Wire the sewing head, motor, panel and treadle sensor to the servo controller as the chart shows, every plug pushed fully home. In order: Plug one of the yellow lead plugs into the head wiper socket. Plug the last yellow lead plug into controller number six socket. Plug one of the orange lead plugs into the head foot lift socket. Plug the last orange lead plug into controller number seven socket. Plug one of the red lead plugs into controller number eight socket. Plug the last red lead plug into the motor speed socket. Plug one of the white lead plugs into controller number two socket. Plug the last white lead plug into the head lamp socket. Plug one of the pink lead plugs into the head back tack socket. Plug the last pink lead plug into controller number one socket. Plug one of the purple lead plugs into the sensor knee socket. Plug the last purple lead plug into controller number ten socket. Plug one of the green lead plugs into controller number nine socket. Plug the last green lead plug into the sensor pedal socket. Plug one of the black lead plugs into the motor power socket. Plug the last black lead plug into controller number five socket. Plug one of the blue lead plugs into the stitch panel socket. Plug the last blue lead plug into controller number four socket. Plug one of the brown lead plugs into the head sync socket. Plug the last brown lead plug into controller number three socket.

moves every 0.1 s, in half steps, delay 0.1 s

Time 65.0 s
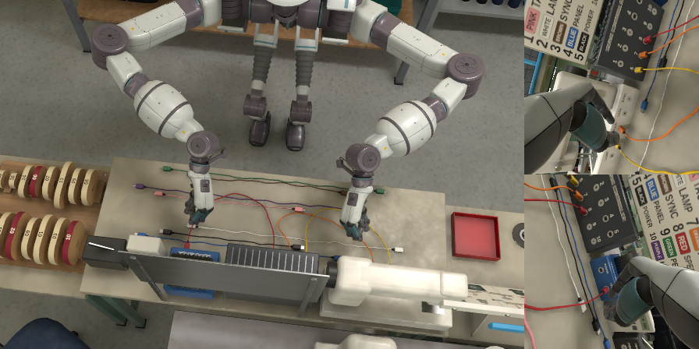C566 R443918399449582475529489405008t521538653i524578655m509554592e381853516 L586910382546582464548511587008t521462653i524422655m509445593e663859497

R505518493500540502500e548494449 L585524485502462498500
R505522493501540504500 L587534485500462498500
R503530496503540504500 L587546485500462498500e499514496
R503534494502534502500 L577556486500466500500e495514493
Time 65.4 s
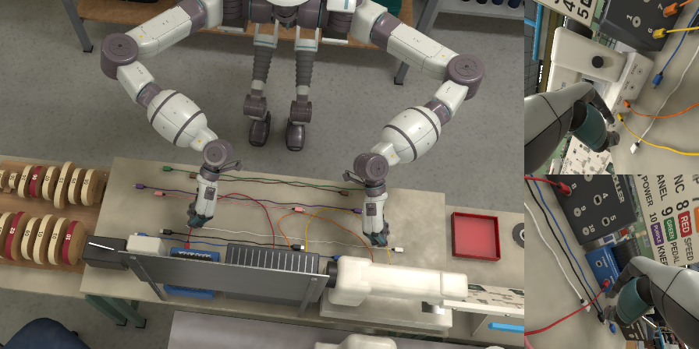C566 R444922398443582490502489401008t521538653i524578655m509554592e391853506 L604917380554582478523511597008t521462653i524422655m509445593e663862497

R503534494502528502500 L563556488500472498500
R502530498500520502500 L543552492500482498500
R502522500500512502500 L526540495500490498500
R500512502 L512522498
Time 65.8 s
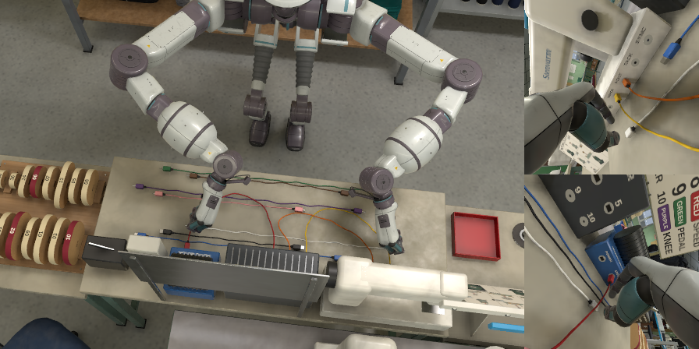C566 R444929398442581499487490401008t521538653i524578655m509554592e396857501 L615928378557581487508511599008t521462653i524422655m509445593e663866496

R500502500500502500500 L502508500500498500500
hold
hold
R500502500
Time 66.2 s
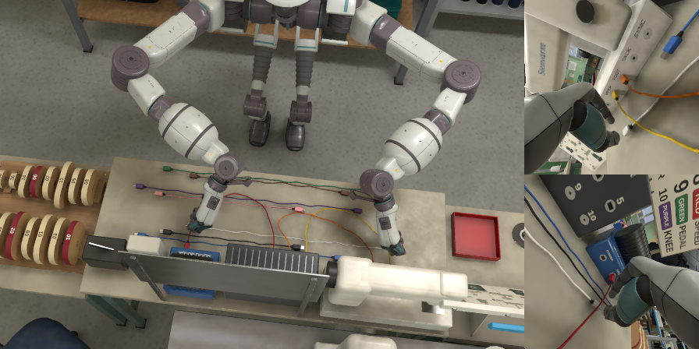C566 R444929398442581499486489402008t521538653i524578655m509554592e397857500 L615928378556581487507511599008t521462653i524422655m509445593e663866496

hold
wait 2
R516504498e513498490 L502508500
R532512496e526498480 L506520499
R538528495500502500500 L508530499502502500500
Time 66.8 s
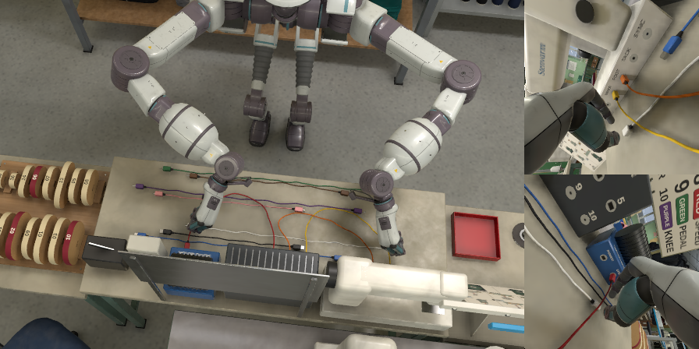C566 R446929398442582499486489402008t521538653i524578655m509554592e399857499 L615929378556581487508511599008t521462653i524422655m509445593e663867496

R532544496 L506532499
R508546499502502500500 L504530499
R484534500500502500500 L500522500
R470518502 L498516500
